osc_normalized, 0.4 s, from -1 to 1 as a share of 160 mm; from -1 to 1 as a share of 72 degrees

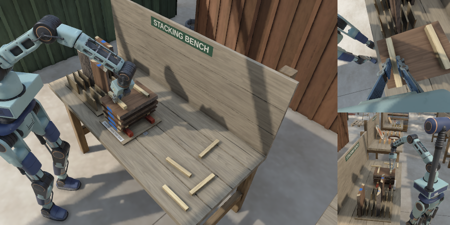R 536 125 229, -37 32 -87, 66 76 0, 19. Base. Camera 959 -888 1144, -11 72 -69, 99 15 1

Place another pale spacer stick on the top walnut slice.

[-0.037, 0.019, -0.103, 0.004, -0.003, 0.029, 1.00, 0.000, 0.000, 0.000]
